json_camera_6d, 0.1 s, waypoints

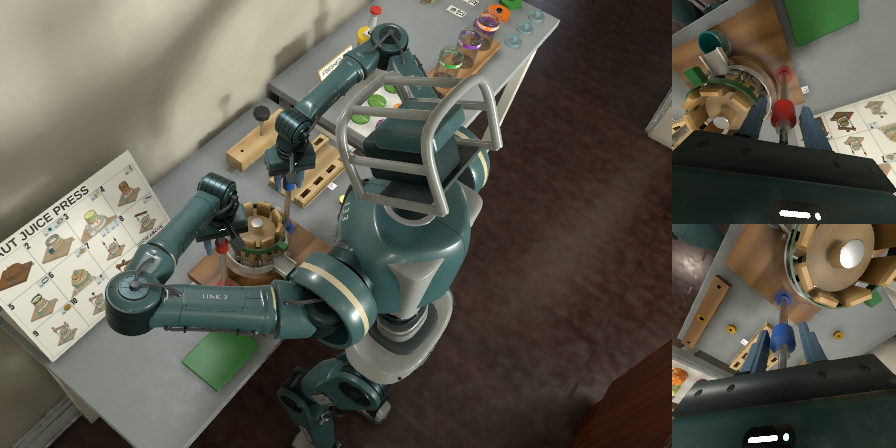R -116 -97 1485, -11 55 83, -94 20 -26, 40. L -256 50 1366, -11 55 83, -94 20 -26, 46. Base. Camera 1395, 11 -56 -82
{"right": {"position": [-0.116, -0.097, 1.485], "rotation": [0.309, 0.812, -0.496, -0.945, 0.202, -0.259], "gripper": 0.040}, "left": {"position": [-0.256, 0.050, 1.366], "rotation": [0.311, 0.810, -0.497, -0.944, 0.202, -0.262], "gripper": 0.046}, "base": [0.000, 0.000, 0.000]}

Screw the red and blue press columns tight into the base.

{"right": {"position": [-0.116, -0.097, 1.486], "rotation": [0.847, 0.492, -0.205, -0.519, 0.676, -0.523], "gripper": 0.040}, "left": {"position": [-0.254, 0.039, 1.350], "rotation": [0.319, 0.808, -0.496, -0.941, 0.208, -0.265], "gripper": 0.046}, "base": [0.000, 0.000, -0.001]}
